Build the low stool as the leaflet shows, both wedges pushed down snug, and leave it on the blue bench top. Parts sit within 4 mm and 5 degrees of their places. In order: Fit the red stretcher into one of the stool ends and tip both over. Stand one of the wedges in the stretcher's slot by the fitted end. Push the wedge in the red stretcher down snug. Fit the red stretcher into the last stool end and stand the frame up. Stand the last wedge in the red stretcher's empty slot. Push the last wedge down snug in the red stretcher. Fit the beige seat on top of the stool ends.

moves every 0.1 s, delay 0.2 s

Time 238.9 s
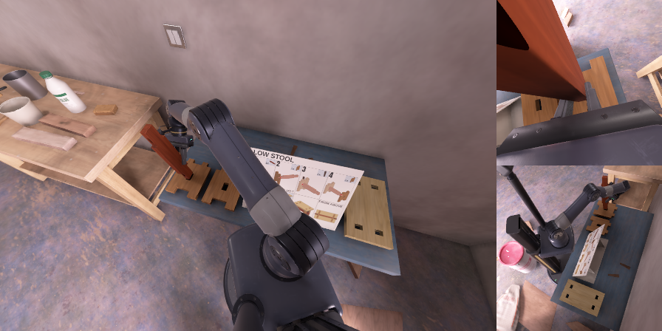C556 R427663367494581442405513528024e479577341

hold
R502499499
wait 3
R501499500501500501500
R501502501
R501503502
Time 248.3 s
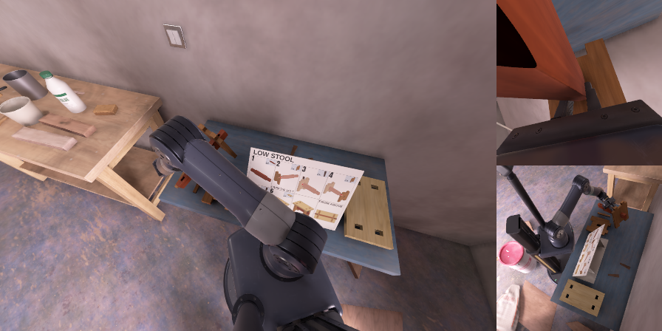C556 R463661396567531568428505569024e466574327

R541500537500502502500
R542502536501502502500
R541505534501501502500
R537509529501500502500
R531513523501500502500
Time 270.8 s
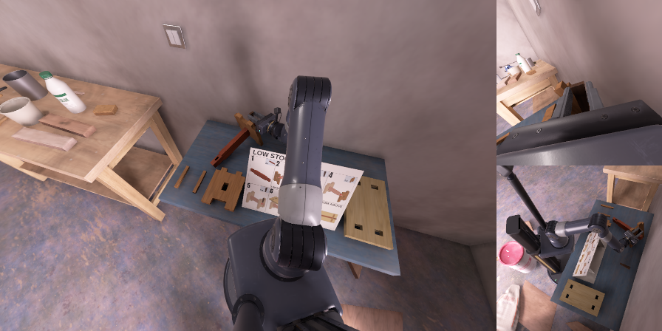C556 R505651436431509571572502569029e541569357

R501489499
R501484500497499499500
R501484501493498498500
R501488501485497496500
R501494502478496494500
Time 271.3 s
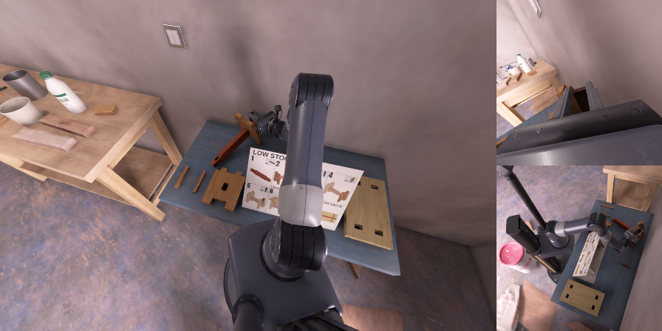C556 R506646436430513570571504570029e541563353

R503497503476496493500
R504498503477497493500
R504500502482498495500
R503502501488499496483
R501507499
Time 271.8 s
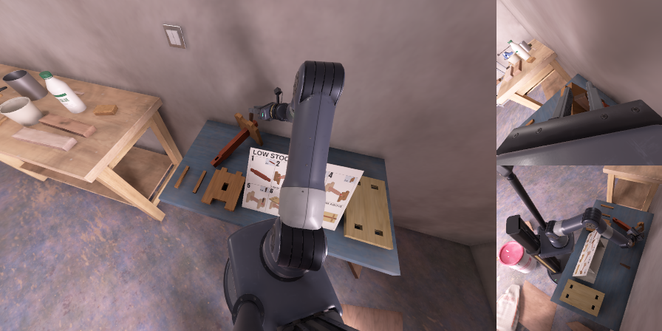C556 R507644438429545555568523569029e541555348

R498509497
R495510494500500499500
R494508492501500498500
R492510491502500498500
R492510492502500498500
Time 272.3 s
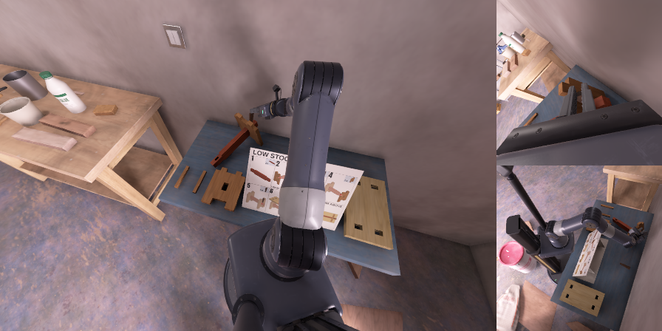C556 R506647437431551551569526568012e539556349

R494511493502500497500
R497513495502500497500
R500514498
R502515501
R503515502
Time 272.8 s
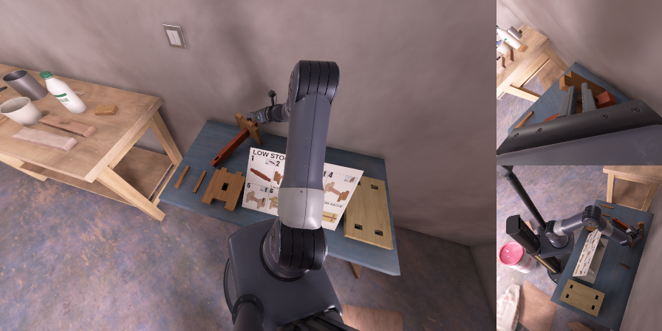C556 R503652434432551553569520569013e538557350

R503514502
R503510501
R502507500
R501505500
hold
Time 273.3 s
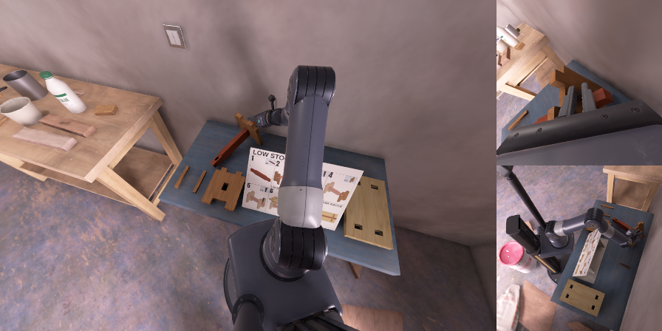C556 R504657435432551553569520569013e539560352

R501504500500501499500
hold
hold
R502497500
R503490500500500499500
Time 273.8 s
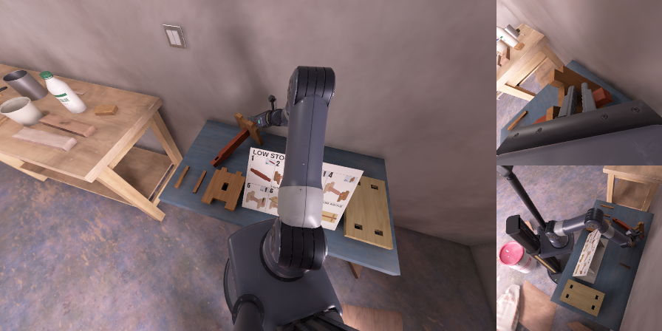C556 R504657435432551553570520569013e539560352

R504479499501500499500
R503471495500500498500
R495468488497501499500
R486468481492503501534
R473475473483505504500
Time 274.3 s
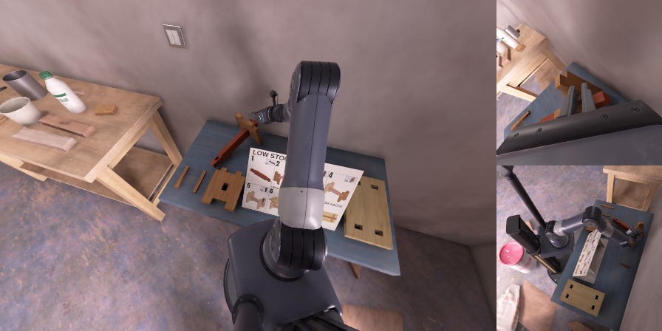C556 R505648434434552553570519569012e538552345

R465486469475508507500
R464499470470511506500
R468510473468514503500
R476520478469516500500
R484525483471518497500
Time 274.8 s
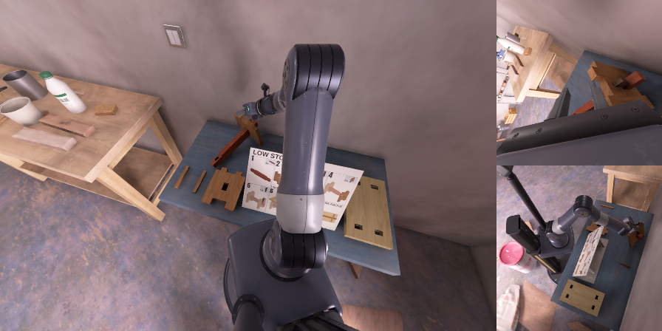C556 R490641420436566539576548544046e528542336

R490527487473520494500
R492527488474521492500
R494526488476522491500
R495526488476523489500
R495526490477524487500
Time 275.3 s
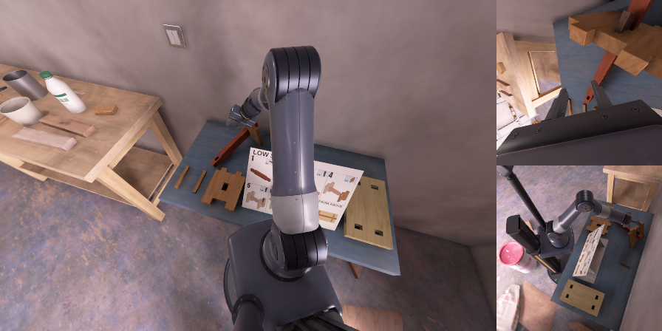C556 R482655412454587519587548488046e519547339

R494527493478524486500
R493526494480523487500
R494524494483521487500
R496516495489515490500
R498509497494509494500
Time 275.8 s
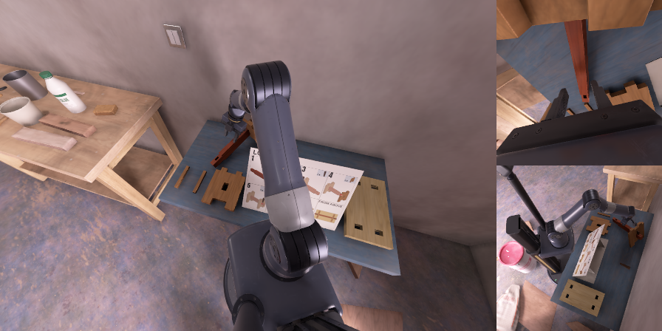C556 R479669408481598495578513438046e508560348

R500503498497505498500
hold
R501499500500500500500
hold
hold
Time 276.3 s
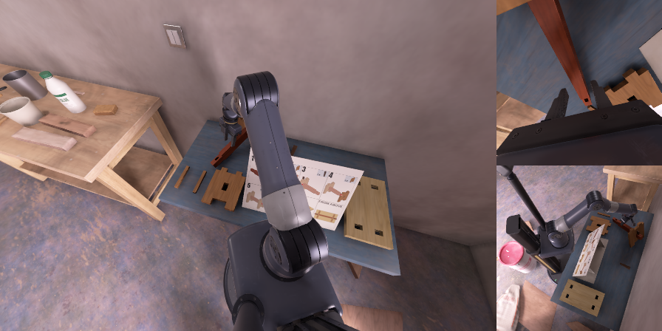C556 R478673407488599488570500429046e506563349

R502504501
R504509503
R507517507
R509523509
R509525509
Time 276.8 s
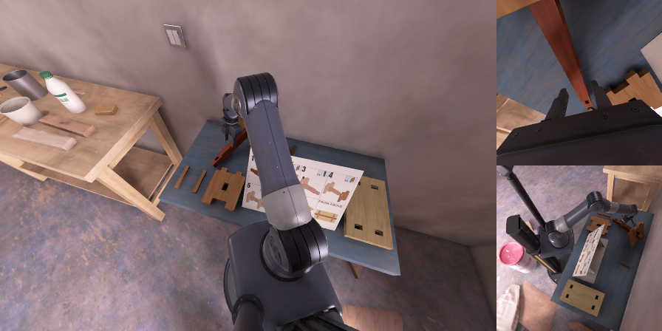C556 R479676408488599488570500429046e507567352

R509522507501500499500
R507517505
R505510503500500500500
R503504502
R501501500
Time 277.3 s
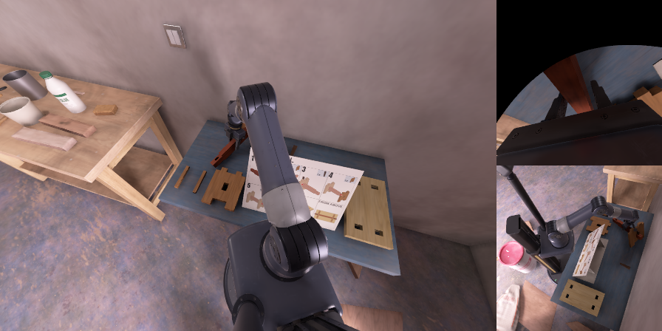C556 R482687412489599489570500429046e507574356

hold
R500499499500500500467
hold
hold
hold
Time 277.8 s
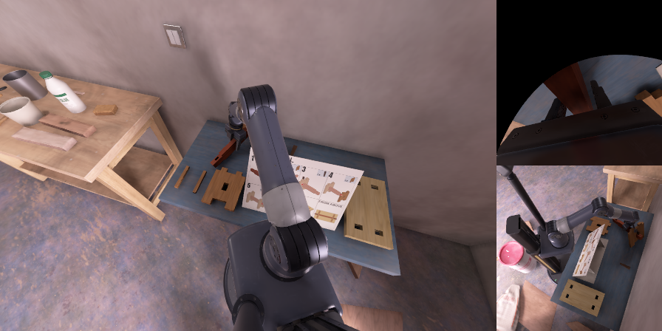C556 R483688412488599488570500429041e508576357

hold
hold
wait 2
R500496499502500498500
R499492497504500496500
R497485496508500492500
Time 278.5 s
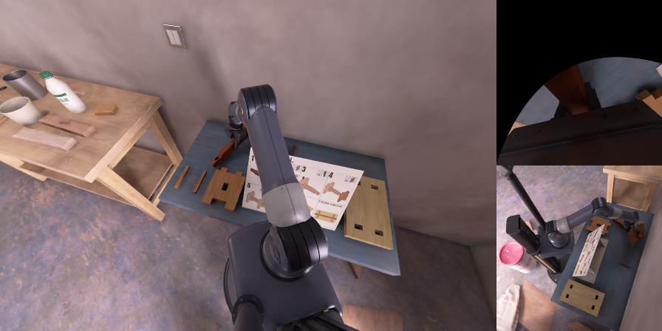C556 R483688412489599489570500428024e507575356

R496480494511500488500
R493474491513499485500
R491473490514499485500
R489472489515500485500
R489472488514500486500
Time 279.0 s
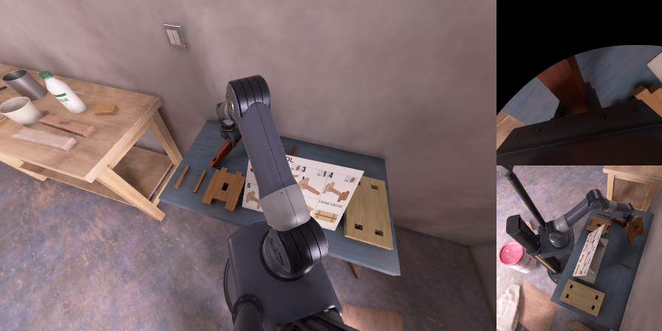C556 R480680409507600505570499429024e502565349

R489470489512498488500
R489468491510496491500
R487470492506491496500
R486475494501485500500
R486482495497479504500
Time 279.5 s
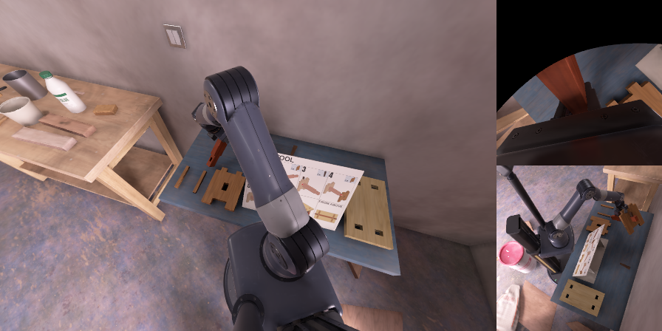C556 R473663404524593529575501434024e493552334

R486487495494474507500
R488489493493471508500
R491491490494469508500
R492492487495469508500
R494492486495469507500
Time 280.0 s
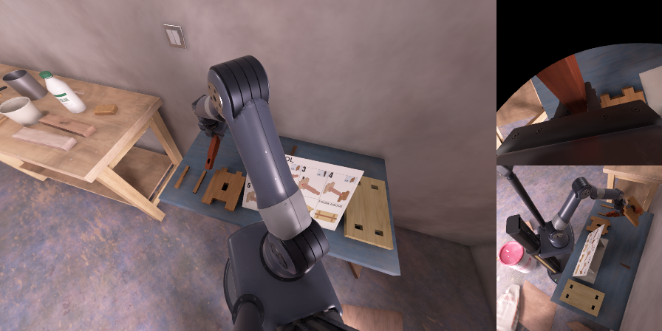C556 R465657400500597524597506477024e499545330

R496493485496469507500
R497494483496469508500
R497494482497469509500
R497494482497469510500
R497494481498470510500
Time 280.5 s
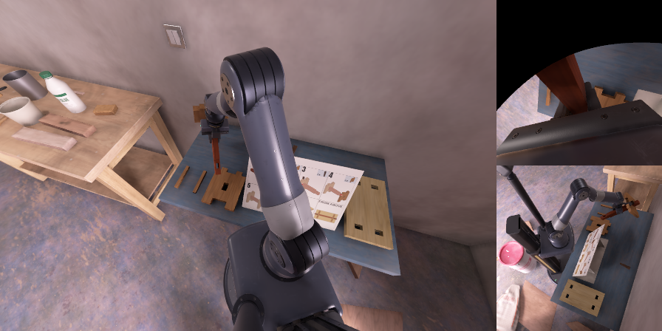C556 R462655392477597507592519535024e505542329

R498493480498469511500
R498493479498469512500
R498494479498470513500
R499495478498470514500
R501494478499471515500
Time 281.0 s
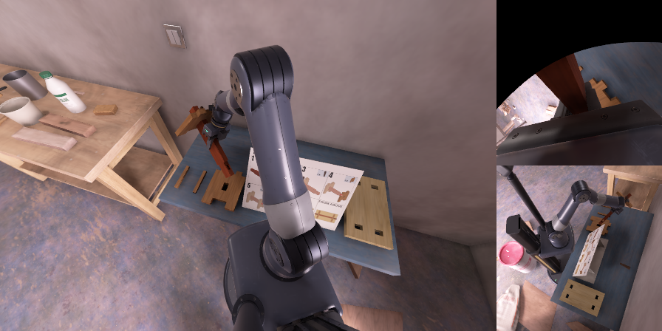C556 R460652381461590484552537577024e508543332

R502494478499471515500
R503494477498471515500
R504495476498471516500
R505495476498471516500
R506495476499471516500
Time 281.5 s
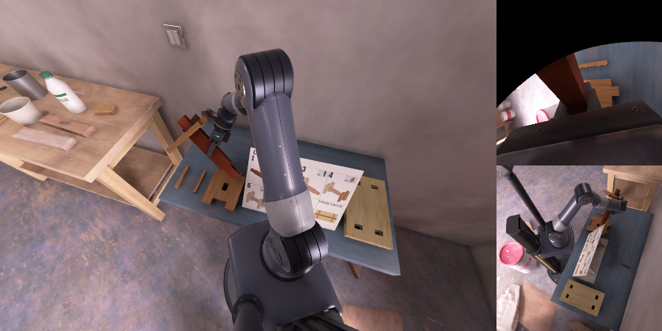C556 R461650369455578457492545589024e509546336

R507495476498472517500
R508496476498473517500
R509497476498472517500
R509497475498472517500
R509498476497472518500
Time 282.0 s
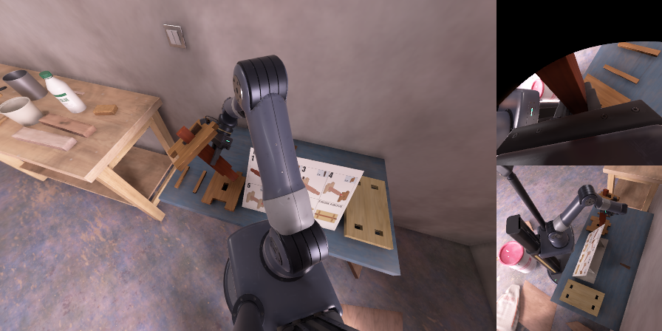C556 R465649356463564432436535568024e507551340

R509499479497475516500
R508499482498478514500
R507499486498484511500
R505499491498490507500
R503499496499495503500
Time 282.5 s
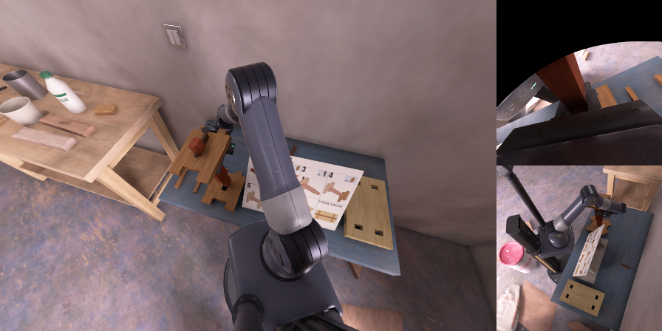C556 R469649346480553417406514532024e503555342

hold
hold
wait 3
R502498500
hold
hold
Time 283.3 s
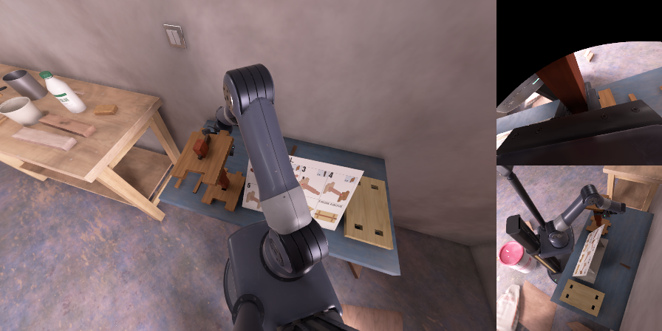C556 R469649345483552416405513527024e502556342

hold
R500499499
R499501500498501501500
R498502501
R499503501498501501500
R499503500499501501500
R500504500
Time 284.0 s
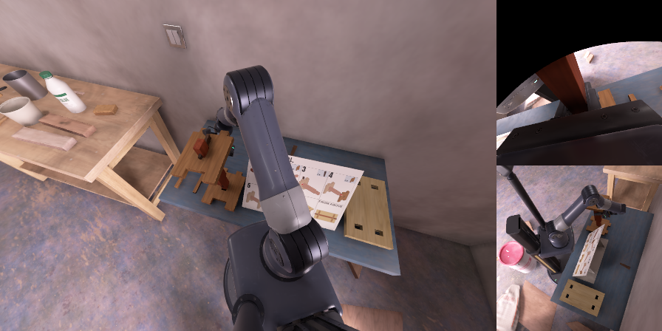C556 R468650345481550415405512528024e502558344

R501503499
R499501498
R497499498
R499499498499500501500
R503498499498500503500
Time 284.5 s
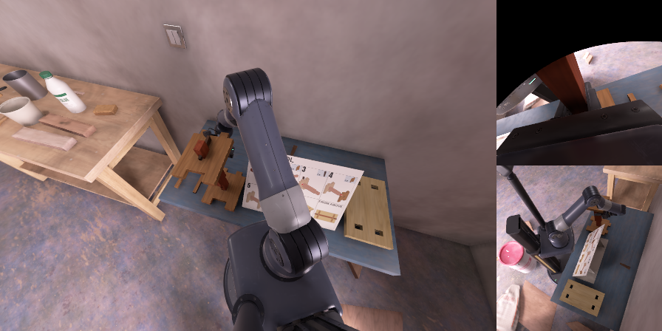C556 R468653345481549415405512529024e501559344

R505498500498500505500
R506498501498501505500
R506498501499500504500
R506498501499500504500
R506499501499500504500
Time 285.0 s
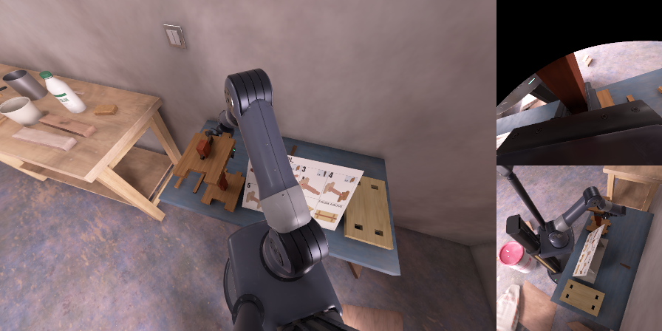C556 R469653346477546414405508529024e503560346

R506499501498500504500
R505498501498500504500
R506498501499500504500
R504500500
R502503500
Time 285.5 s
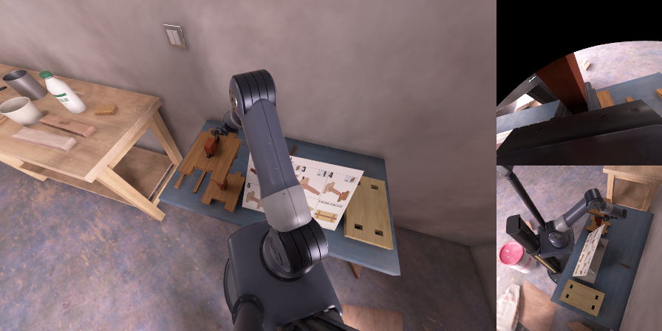C556 R472653346474542413404501529024e505561348

hold
R501500499
hold
hold
R501501501
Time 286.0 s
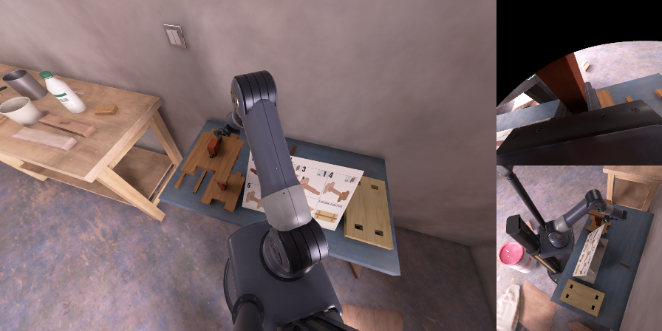C556 R472654347474542413404500529024e505562348

R501503502
R502507503
R503510504
R502510502503500500500
R500507498505500499500
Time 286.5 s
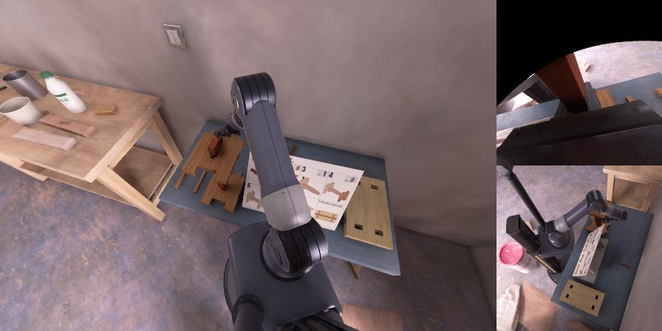C556 R472657348474541413404500529024e505565350

R499502492509500497500
R497498487512500496500
R496497483514500495500
R495497481516500495500
R494498478517500495500
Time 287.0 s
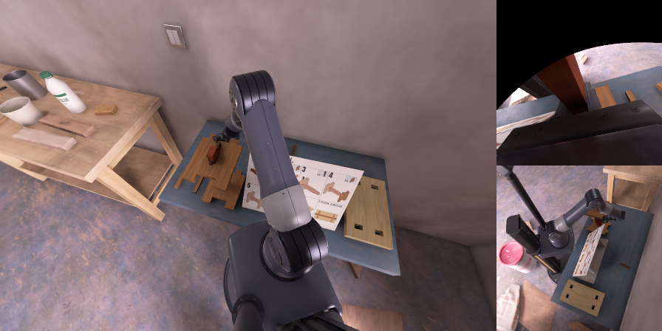C556 R471659344475554419404500529024e504557343

R494500476518500494500
R493502472520500493500
R492503470521500493500
R492504470522499493500
R492505470522499493500
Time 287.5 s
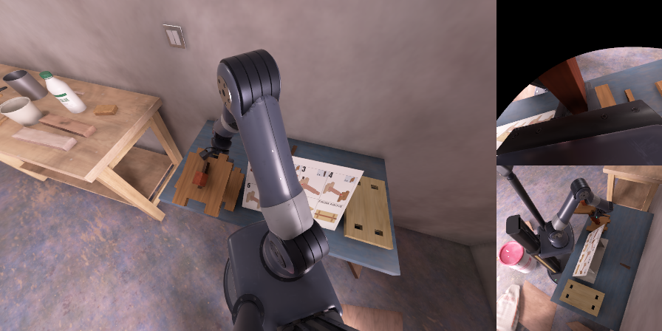C556 R467659331483581444405500530024e501539322

R493508470521499492500
R494510471520500492500
R495513472520500492500
R495515474519500493500
R495517476518500493500
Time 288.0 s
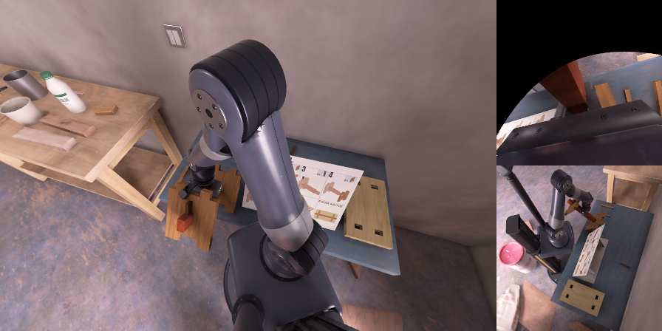C556 R463663316495599484405500530024e498530300

R495517478516500494500
R496519480516500494500
R496520480517500493500
R495522480518500493500
R494523481519500494500
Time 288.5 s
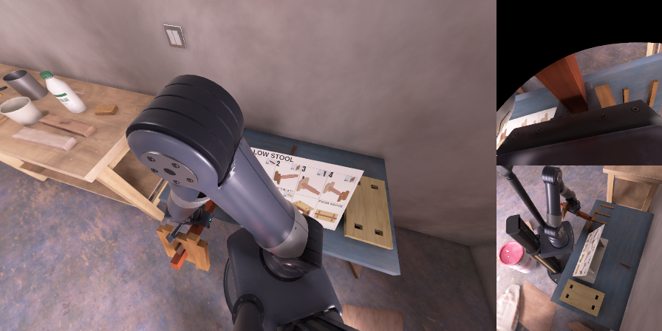C556 R460672304507598521404500530024e482536284

R494522485520500495500
R496520491520499495500
R499518498519499495500
R502516503518499495500
R503512507518500495500
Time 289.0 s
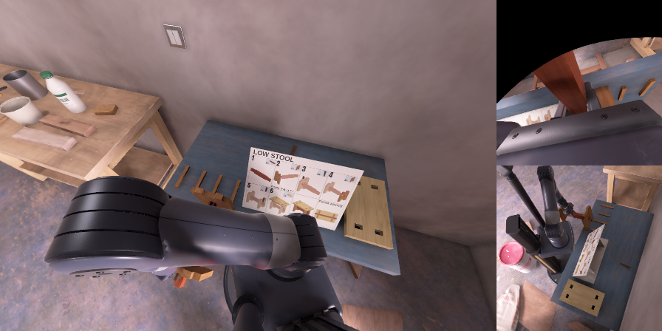C556 R457685296518581556404500530024e462556264

R503507508518500495500
R503496509517500495500
R504487509515499495500
R503485506512499496500
R503488504507500498500
